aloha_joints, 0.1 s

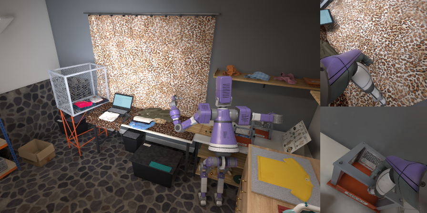R joints 106 110 -102 103 -114 29 -145, 361 -586 143, 5 0 -100, 90 -43 4, 20, tips 16 29 124, 23 64 126, 7 64 125, -10 38 58. L joints 41 41 32 106 73 -52 65, 559 411 423, 67 -74 -2, -74 -67 0, 96, tips 15 12 123, 21 -106 124, 4 -106 125, -13 -107 122. Torso joints 398. Base. Camera -1641 557 1340, 90 4 -43, 4 -100 1
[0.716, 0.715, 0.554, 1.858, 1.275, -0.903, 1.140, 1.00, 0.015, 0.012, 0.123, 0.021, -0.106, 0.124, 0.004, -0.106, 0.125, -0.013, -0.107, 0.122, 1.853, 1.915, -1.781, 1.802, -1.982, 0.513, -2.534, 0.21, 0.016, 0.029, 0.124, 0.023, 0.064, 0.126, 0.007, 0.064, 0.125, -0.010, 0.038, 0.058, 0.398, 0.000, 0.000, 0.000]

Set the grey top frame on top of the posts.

[0.716, 0.715, 0.554, 1.859, 1.275, -0.903, 1.140, 1.00, 0.015, 0.012, 0.123, 0.021, -0.106, 0.124, 0.004, -0.106, 0.125, -0.013, -0.107, 0.122, 1.852, 1.913, -1.791, 1.800, -1.996, 0.499, -2.522, 0.06, 0.017, 0.041, 0.120, 0.022, 0.056, 0.123, 0.006, 0.058, 0.123, -0.010, 0.038, 0.058, 0.398, 0.000, 0.000, 0.000]
